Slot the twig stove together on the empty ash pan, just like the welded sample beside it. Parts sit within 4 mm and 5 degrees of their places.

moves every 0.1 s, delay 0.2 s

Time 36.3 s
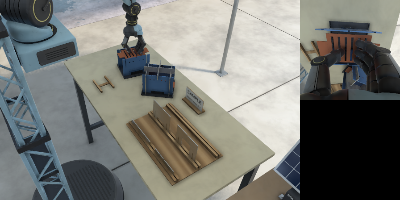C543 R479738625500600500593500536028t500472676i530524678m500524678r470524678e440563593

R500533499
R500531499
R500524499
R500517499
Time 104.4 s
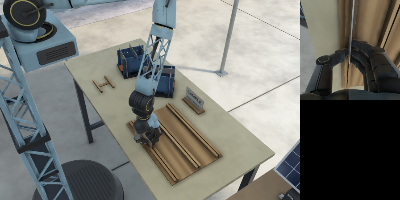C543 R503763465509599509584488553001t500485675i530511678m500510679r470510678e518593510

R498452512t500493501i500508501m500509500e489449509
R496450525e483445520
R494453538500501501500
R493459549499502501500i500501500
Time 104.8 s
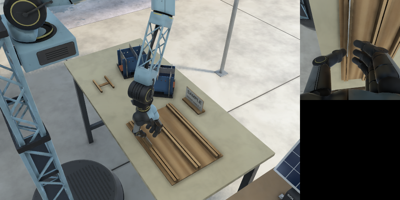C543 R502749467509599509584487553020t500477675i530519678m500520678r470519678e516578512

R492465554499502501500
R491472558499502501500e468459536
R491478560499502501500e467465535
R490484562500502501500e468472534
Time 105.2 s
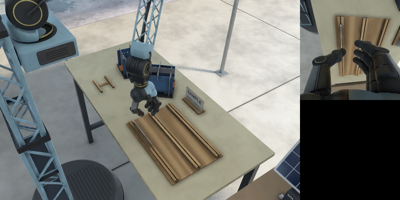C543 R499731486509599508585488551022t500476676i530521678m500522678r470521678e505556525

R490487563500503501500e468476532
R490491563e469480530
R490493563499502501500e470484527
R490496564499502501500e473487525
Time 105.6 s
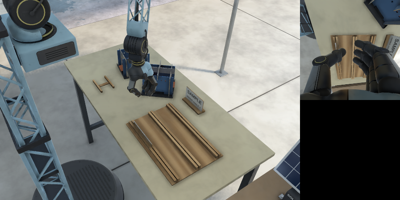C543 R495723512508599507587490548023t500476676i530521678m500522678r470521678e490543540

R491497564500502501500e475490523
R490499563500502501500
R490499564500502501500
R490499564500503501500
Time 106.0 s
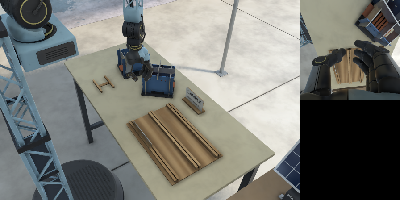C543 R491721539507600505589491545023t500476676i530521678m500522678r470521678e478538552

R491500563500503501500
R491500563500502501500
R490500564500502501500
R490500564499502500500
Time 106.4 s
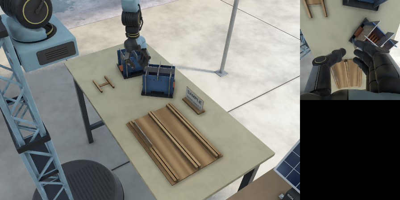C543 R487721566506600504591493542023t500476676i530521678m500522678r470521678e470537559

R490500564500502500500
R490499564500502501500
R491500562e491513516
R491504561500501500500e491518518
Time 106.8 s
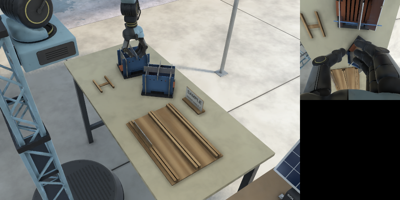C543 R482721593505600502592494539023t500476676i530521678m500522678r470521678e463540568

R491509557
R493516539
R497520520501500500500
R500514506
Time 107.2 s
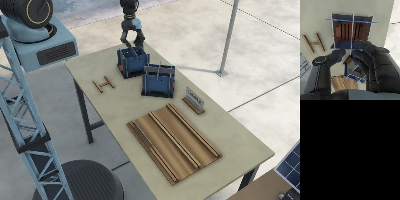C543 R478723619505600501593495537023t500476676i530521678m500522678r470521678e459547575

R500505501
hold
hold
hold
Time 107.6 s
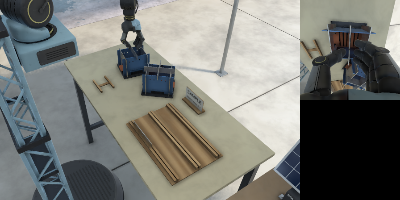C543 R478728625505600502593495537023t500476676i530521678m500522678r470521678e459554579

hold
R501499499
hold
hold
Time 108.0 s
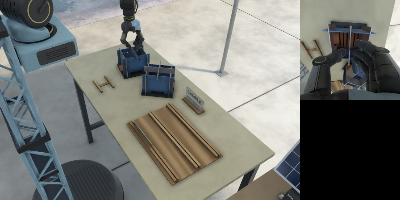C543 R477728625505600502593495537023t500476676i530521678m500522678r470521678e459553579

hold
R501505500t500504500i500496500m500496500r500497500
R501510500t500505500i500495500m500495500r500496500
R501514500t500505500i500495500m500495500r500496500
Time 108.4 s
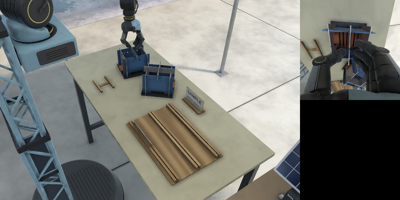C543 R478728625505600502593495537022t500476676i530521678m500522678r470521678e459553579

R501514500t500505500i500494500m500495500r500496500
R500513499t500505500i500495500m500495500r500496500
R500511499t500505500i500494500m500495500r500496500
R500507499t500505500i500494500m500495500r500496500
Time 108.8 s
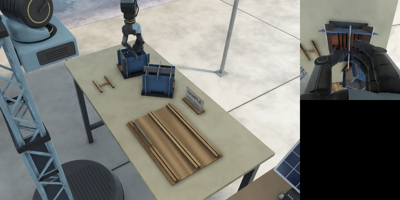C543 R478734625505600502593495537011t500482676i530515678m500516678r470516678e460558581

R500502500t500505500i500494500m500495500r500496500
Rt500505500m500495500r500496501
Rt500500499i500499499r500496500
Rt500502499i500497499m500498499r500498500
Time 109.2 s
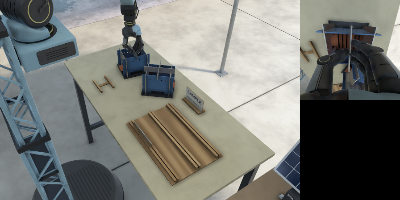C543 R478736624505600502593495537001t500486676i530509679m500510679r470512678e460560582

Rt500511495i500492497m500494497r500496498
Rt500521490i500488495m500490495r500492496
Rt500528485i500485493m500486493r500488494
hold
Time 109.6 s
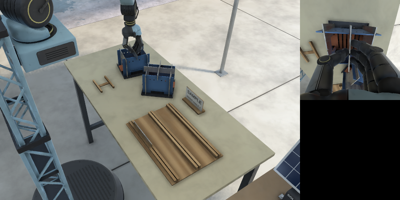C543 R478736624505600502593495537000t500487676i530508679m500508678r470509678e460560582

Ri500484493
Rt500525487
hold
R500499500500500499500
R500499500500500498500
R500499500501500497500
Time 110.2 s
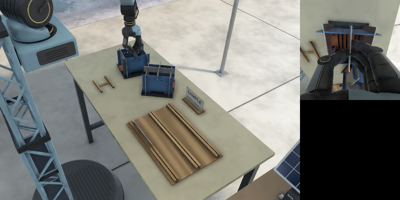C543 R478736624505600502593495537000t500488675i530508679m500508678r470509677e460560582

R499498500501500497500
R500498500501500496500
R500495500
R500493500
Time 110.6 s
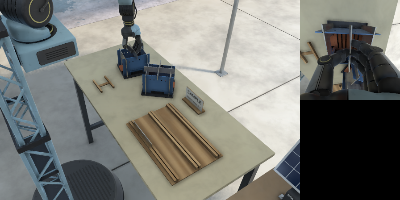C543 R478736625509600503593491537000t500488675i530508679m500508678r470509677e455560584

R500491500
R500490499
R499489500
R499488500
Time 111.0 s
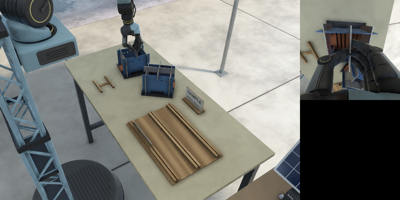C543 R478733625511599504592489536000t500488675i530508678m500508678r470509678e452557585

R500492499
hold
hold
hold
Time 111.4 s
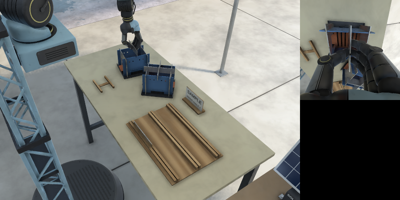C543 R478730624511599504592489537000t500488675i530508678m500508678r470509678e451553583

R500499500
hold
R501495497
R502487493
R504481482
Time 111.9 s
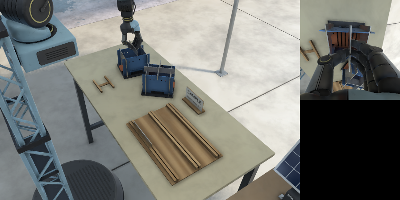C543 R478730625511599503592489537000t500488675i530508678m500508678r470509678e451553583

R507479467
R510481454500499500500
R513484445
R513489440499499500500
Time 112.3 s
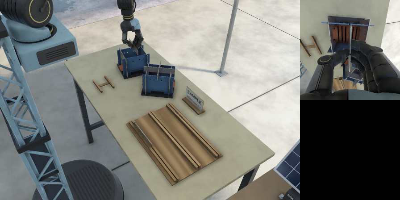C543 R479723617511599504592489537000t500489675i530508678m500508678r470509678e452546579

R514492439499499500500
R513494440499498500500
R514495439
R514497438499499500500
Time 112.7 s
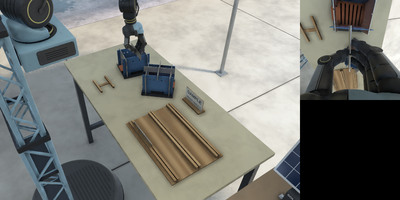C543 R485718593511599504592488538000t500489675i530508678m500508678r470509678e457537570

R514497438499499500500
R513498439499498500500e518497482
R513499439
R513499439499499500500
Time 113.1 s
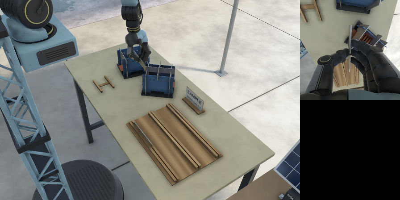C543 R491716566511599504591488540000t500489675i530508678m500508678r470509678e465533561

R514499438499499500500
R514499438499498500500
R513500438e524505476
R513500439500499499500e523507476
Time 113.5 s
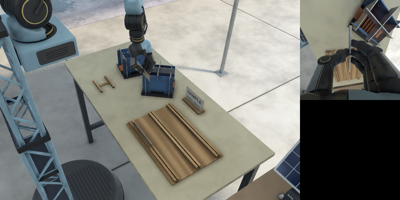C543 R497716540511599503590489543000t500489675i530508678m500508678r470509678e474533552

R514501440500499499500e525508471
R514502439499498500500e527508467
R514503438499498500500e527509465
R513504439e526511463
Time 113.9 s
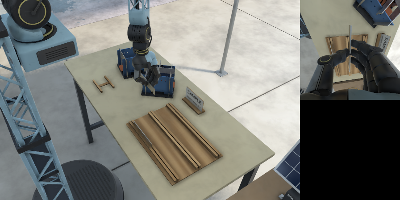C543 R502716514512599504589488545000t500489675i530507678m500508678r470509678e485536540

R513505439499499499500e525513460
R513507439e525515460
R514510439500498500500e524518459
R514513441500498500500
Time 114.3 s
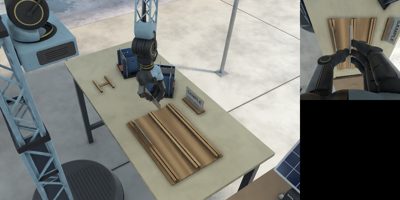C543 R508718488512599503588488547000t500489675i530507678m500508678r470509678e497540523

R513517442
R512522444499499499500
R511529447
R510538454499499499500e522546470
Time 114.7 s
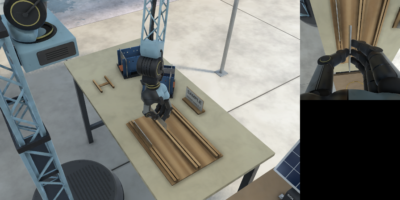C543 R514724463512599503586488549000t500489675i530507678m500508678r470509678e507548505

R509545460499499499500e521553475
R506549471e517556480
R504549481e513554487
R502542491e509546495
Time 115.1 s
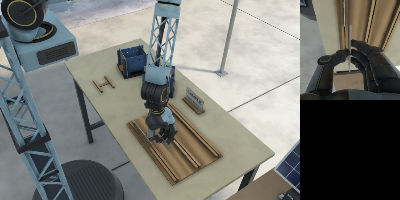C543 R519740442512599503585488551000t500489675i530507678m500508678r470509678e517567491

R501531497e506533501
R500519500e503520503
R500508501e501509503
Re500503502
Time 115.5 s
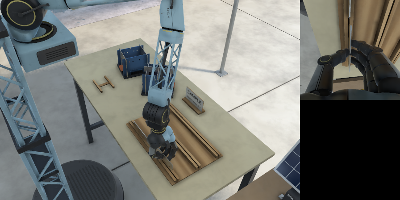C543 R520758437512599503585488551000t500489675i530507678m500508678r470509678e521586486

R500498501500499500500
hold
hold
R499500500
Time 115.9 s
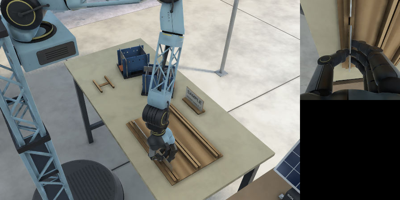C543 R520760437513599503585488551000t500489675i530507678m500508678r470509678e521588486

R499501501501500500500
R499502501
R500502500
hold
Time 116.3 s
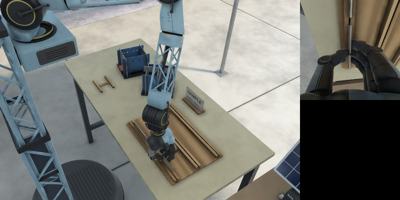C543 R520760437512599503585488551000t500489675i530507678m500508678r470509678e521588486

R500501501
R500501500
R500502500
R500502500
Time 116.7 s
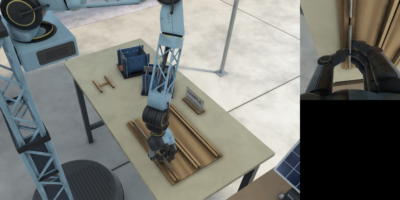C543 R520761437512599504585487551000t500489675i530507678m500508678r470509678e521589486

R500503500
R500504500500500500500t500524487i500484492m500485493
R500504500501500500500
R500500501500500500500
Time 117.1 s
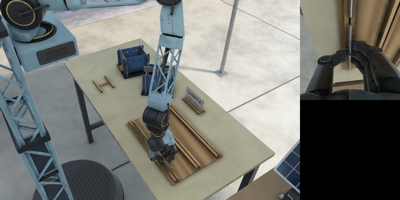C543 R520762437512599504585487551000t500489675i530507678m500508678r470510678e521589485

hold
hold
hold
hold
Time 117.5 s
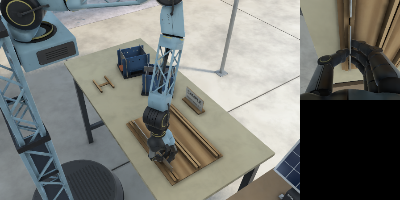C543 R520762437512599504585487551000t500489675i530507678m500508678r470510678e521589484

hold
R500499499
R500499499498500499500
R500498499497501498500
R500498501497501498500
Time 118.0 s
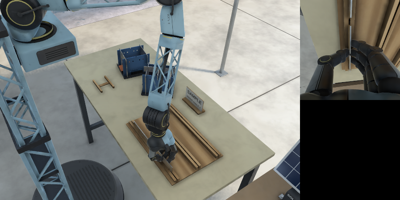C543 R520762437512599504585487551000t500489675i530507678m500508678r470510678e521589484

hold
R500500500499501499500
hold
R500500501t500524488i500485493r500486494
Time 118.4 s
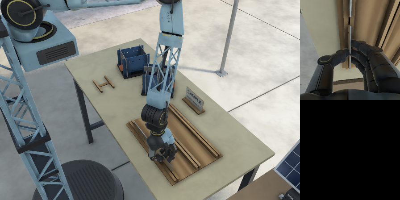C543 R520761437514599501585487551000t500489675i530507678m500508678r470510678e521590488

R500501501500501500500
hold
R500502499
hold
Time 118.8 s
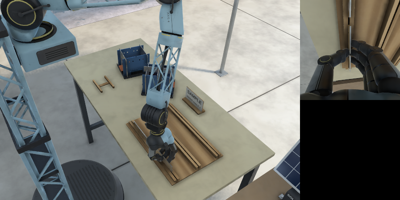C543 R520761437514599501586487550000t500489675i530507678m500508678r470510678e521590489

hold
R499500500
hold
hold
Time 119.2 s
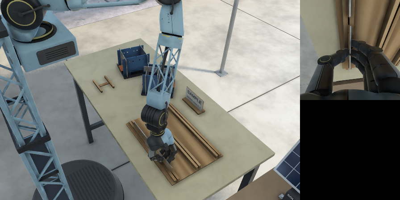C543 R520762437514599501586487549000t500489675i530507678m500508678r470510678e521591489

hold
hold
hold
R499499501
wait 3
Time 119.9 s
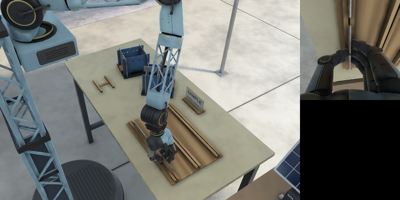C543 R519762437514599501586487549000t500489675i530507678m500508678r470510678e521591489

R501501499
R501503499
R501503499501500501500
R500503499502500501500
R500502498502500501500
